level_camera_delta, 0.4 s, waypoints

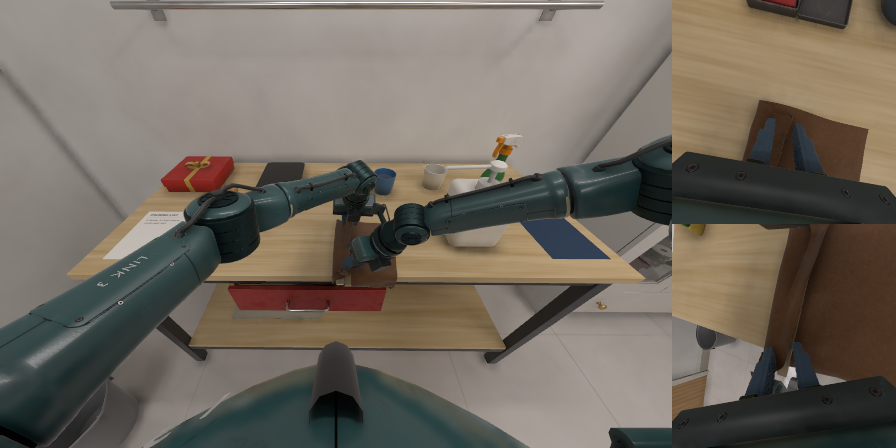R 40 452 349, -46 86 23, 84 34 41, 24. L 43 455 519, -5 93 36, 100 6 -1, 24. Base. Head 0 42. Camera 1238, 0 67 74, 100 0 0

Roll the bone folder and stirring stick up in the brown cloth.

R520473491503505501500 L503471496498500499500 B500500500 E499500
